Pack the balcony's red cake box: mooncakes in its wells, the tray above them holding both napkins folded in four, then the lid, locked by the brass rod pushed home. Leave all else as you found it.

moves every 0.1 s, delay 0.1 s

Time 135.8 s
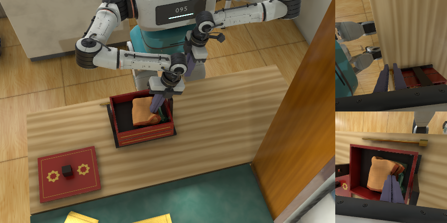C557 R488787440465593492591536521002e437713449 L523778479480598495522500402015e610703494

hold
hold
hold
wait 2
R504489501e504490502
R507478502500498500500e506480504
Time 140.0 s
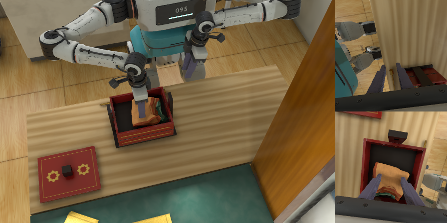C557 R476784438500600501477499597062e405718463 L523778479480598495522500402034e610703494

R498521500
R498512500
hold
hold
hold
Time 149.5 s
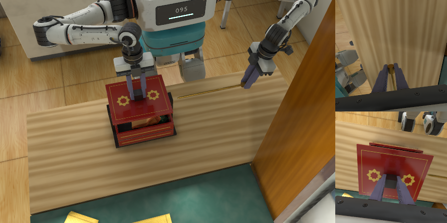C557 R476760437503598482597501523032e402708468 L581776461478598496522501403019e640717524

L499499500499500501500
R500500500 L499499500
hold
R500500500
R500505500 L497500500500500501500
R500511501501500500500 L494500499
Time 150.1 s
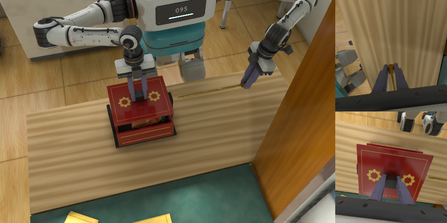C557 R476762437504598483597500523032e402709468 L581775461478597495522500403019e640717525

R500518501 L493500499
R500521500502500499500 L494499499500500501500
R500520501503500499500 L496499500
R500515501
R500507501
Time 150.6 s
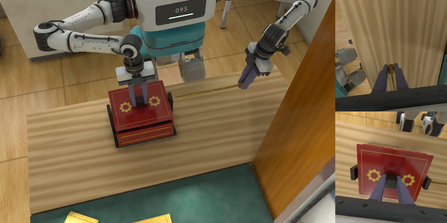C557 R476772437505599486597499523032e401713467 L578775460477597495522500403019e639717523

hold
R500499500
hold
R500500500
R500502500
R500504501
R500504500
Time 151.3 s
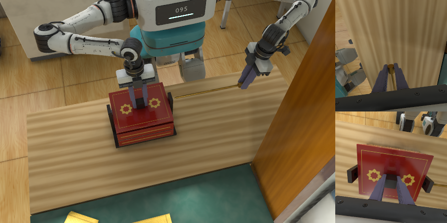C557 R476775437505599486597498523032e401714467 L578775460477597495522500403019e639717523

hold
R499501498
R498501496
R499502498499500500500
R500503500498500500500e501497501
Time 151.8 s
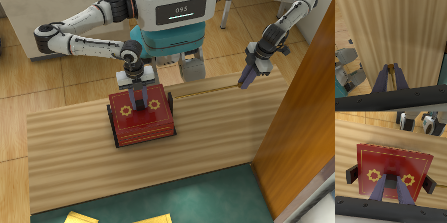C557 R476776437505599486597498523032e401715467 L578775460477597495522500403019e639717523

R501503502498500501500
R501502503499500500500
hold
hold
hold
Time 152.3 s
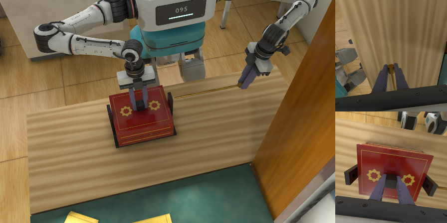C557 R476778437504598483597500523032e401714467 L578775460477597495522500403019e639717523

hold
R500501500500500500518
hold
hold
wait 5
R500489500 L495500498
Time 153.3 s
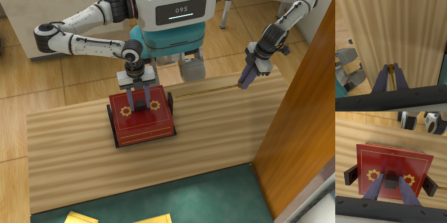C557 R476778437504598483597500523050e401714467 L578775460477597495522500403019e639717523

R499476500 L489500497
R495465499 L485500496499500501500
R487462497 L482500496e494494490
R473472493 L475499494
R462486490 L467499492
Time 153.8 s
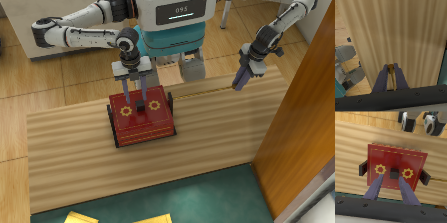C557 R472763436504598483597500523050e400711469 L571776459477597495523500403019e637716519

R464495491 L462499489
R473497493 L460499489
R486498496 L459499490
L458500490e474491473
R500500500 L459499489e472491474
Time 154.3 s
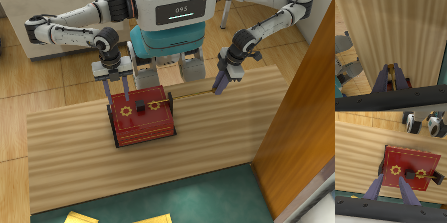C557 R458760433504598483597500523050e391715478 L549776454477597495523500403019e626713504

L459499489
L459499490
L459499490
L461499490
L465499491
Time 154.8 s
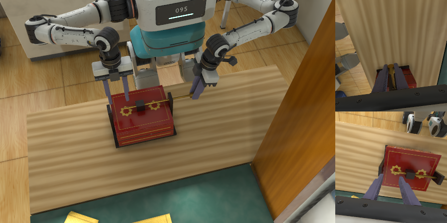C557 R458760433504598483597500523050e391715478 L526776449477597495522500403019e609710491

L471499492e474498487
L476499493e478495491
L479499494e481498492
L482500496
L489500498
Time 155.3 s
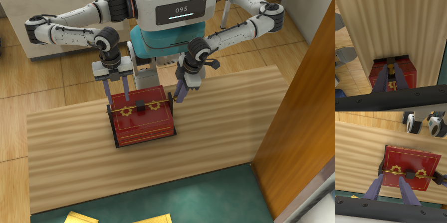C557 R458760433504598483597500523050e391715478 L512776445477597495522500403019e595709484

hold
hold
hold
L498499499500500500514
hold
hold
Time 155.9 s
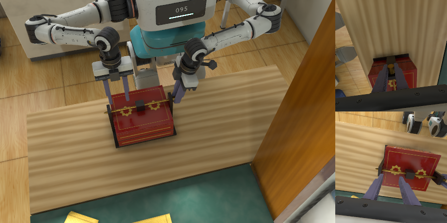C557 R458760433504598483597500523050e391715478 L510776445478597495523500403019e592709483

hold
hold
hold
hold
hold
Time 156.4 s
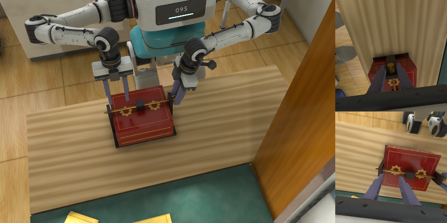C557 R458760433504598483597500523050e391715478 L510776445477597495523500403033e592709483

hold
hold
L507495502
L515488505
L523479507
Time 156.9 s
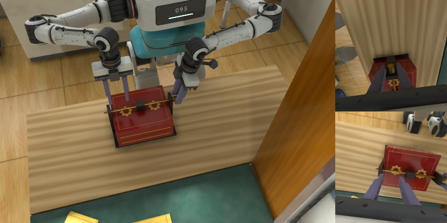C557 R458760433504598483597500523050e391715478 L512774445477597495523500403033e593709483

L527471507
L527467507
L525468507e518485516
L521474506
L515481504
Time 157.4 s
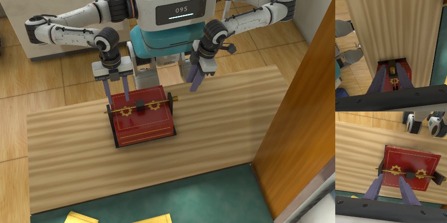C557 R458760433504598483597500523050e391715478 L526758448477597494523499403033e604703490

L507490502
L502497500500500500500
hold
hold
hold
